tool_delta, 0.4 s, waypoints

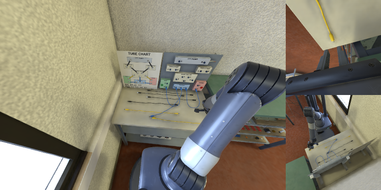R 514 656 325, 50 87 -5, 9 0 100, 24. Camera 1486, 0 75 66, 100 0 0

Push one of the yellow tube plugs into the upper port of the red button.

R506501515501501501500
